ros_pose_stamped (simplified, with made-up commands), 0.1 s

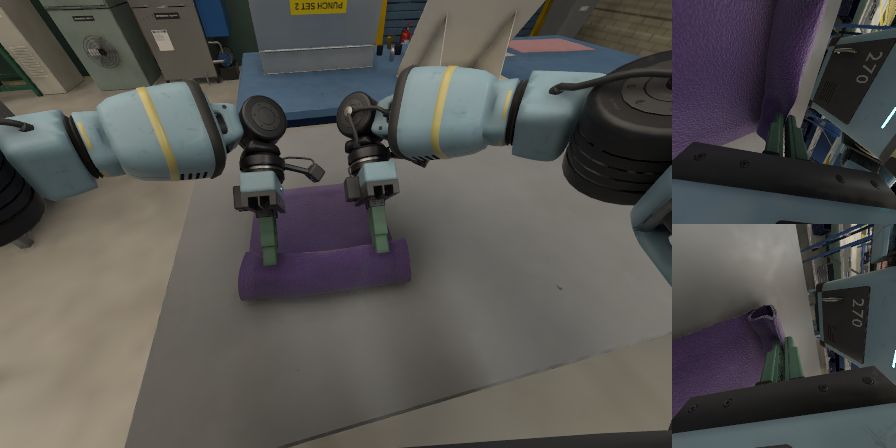R 460 -88 66, -78 -8 -62, -62 -6 78, 5. L 446 85 66, -78 -6 -63, -62 -6 78, 5. Base. Head -3 48. Camera 231 -4 378, 67 -3 -74, -5 -100 0
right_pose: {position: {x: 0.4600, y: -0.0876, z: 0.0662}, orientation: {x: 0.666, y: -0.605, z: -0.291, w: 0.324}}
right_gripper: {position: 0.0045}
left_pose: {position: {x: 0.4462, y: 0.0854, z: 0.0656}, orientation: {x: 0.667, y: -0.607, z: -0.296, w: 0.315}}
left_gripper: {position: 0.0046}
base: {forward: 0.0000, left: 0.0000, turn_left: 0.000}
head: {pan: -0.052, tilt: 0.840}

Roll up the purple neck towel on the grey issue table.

right_pose: {position: {x: 0.4715, y: -0.0862, z: 0.0549}, orientation: {x: 0.666, y: -0.605, z: -0.291, w: 0.324}}
right_gripper: {position: 0.0008}
left_pose: {position: {x: 0.4573, y: 0.0867, z: 0.0545}, orientation: {x: 0.667, y: -0.607, z: -0.296, w: 0.315}}
left_gripper: {position: 0.0015}
base: {forward: -0.0001, left: -0.0002, turn_left: 0.000}
